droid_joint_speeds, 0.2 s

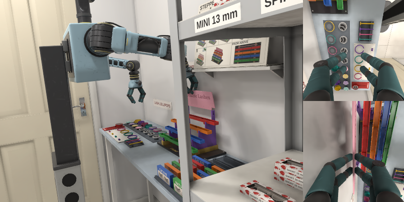R joints 78 9 -82 70 -117 85 60, 579 -10 297, 26 -3 -97, -97 0 -26, 0, tips 19 -6 131, 19 9 131, -19 9 130, -19 -7 130. L joints 75 78 -94 126 -104 77 -130, 369 294 245, 1 0 -100, -100 -1 -1, 32, tips 19 24 131, 19 -24 132, -19 -25 132, -19 24 131. Torso joints 900. Base. Camera -145 -1118 451, 39 91 -14, 91 -41 -9

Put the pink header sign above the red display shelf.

[-0.04, 0.00, -0.03, 0.00, -0.02, -0.04, 0.01, 1.00, 0.000, 0.000, 0.000, 0.000, 0.000, 0.000, 0.000, 0.000, 0.000, 0.000, 0.000, 0.000, 0.00, 0.00, 0.00, 0.00, 0.00, 0.00, 0.00, 0.72, 0.000, 0.000, 0.000, 0.000, 0.000, 0.000, 0.000, 0.000, 0.000, 0.000, 0.000, 0.000, 0.000, 0.000, 0.000, 0.00]
